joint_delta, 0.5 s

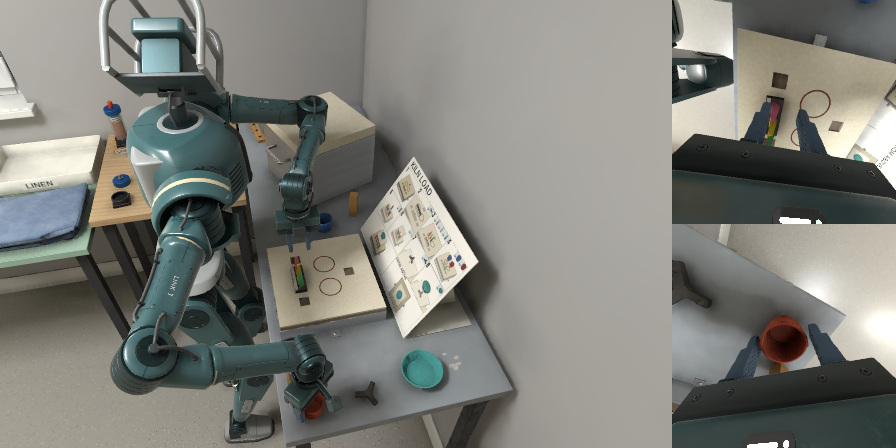R joints 92 109 -125 119 -108 61 -117, 224 -483 33, 1 0 -100, -76 -65 -1, 66. L joints 85 -4 -97 107 83 -87 20, 264 -92 139, 0 2 -100, 100 -3 0, 36. Torso joints 478. Base. Camera 176 -957 1038, 16 71 -69, 98 -21 0

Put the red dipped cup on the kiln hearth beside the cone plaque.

R499500500499501499499485 L510667445565471498309530 B500500500
